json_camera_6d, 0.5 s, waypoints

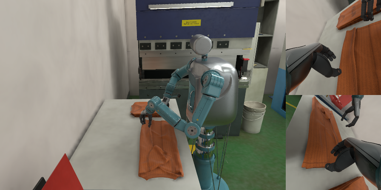R 175 157 1696, 2 94 34, -63 28 -73, 41, tips 15 19 125, 21 75 126, 4 75 125. L 26 203 1456, 2 94 34, 61 25 -75, 41, tips 15 -19 124, 21 -75 125, 4 -75 125. Base. Camera 811, -3 -94 -34
{"right": {"position": [0.175, 0.157, 1.696], "rotation": [0.775, 0.200, -0.599, -0.631, 0.275, -0.725], "gripper": 0.041, "thumb": [0.015, 0.019, 0.125], "index": [0.021, 0.075, 0.126], "middle": [0.004, 0.075, 0.125]}, "left": {"position": [0.026, 0.203, 1.456], "rotation": [0.791, -0.224, 0.570, 0.612, 0.251, -0.750], "gripper": 0.041, "thumb": [0.015, -0.019, 0.124], "index": [0.021, -0.075, 0.125], "middle": [0.004, -0.075, 0.125]}, "base": [0.000, 0.000, 0.000]}

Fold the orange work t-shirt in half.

{"right": {"position": [0.205, 0.162, 1.697], "rotation": [0.978, 0.046, -0.204, -0.208, 0.340, -0.917], "gripper": 0.041, "thumb": [0.015, 0.019, 0.125], "index": [0.021, 0.075, 0.125], "middle": [0.004, 0.075, 0.125]}, "left": {"position": [0.034, 0.164, 1.647], "rotation": [0.991, -0.072, 0.115, 0.133, 0.343, -0.930], "gripper": 0.042, "thumb": [0.015, -0.018, 0.124], "index": [0.021, -0.075, 0.125], "middle": [0.004, -0.076, 0.125]}, "base": [0.000, 0.000, 0.000]}
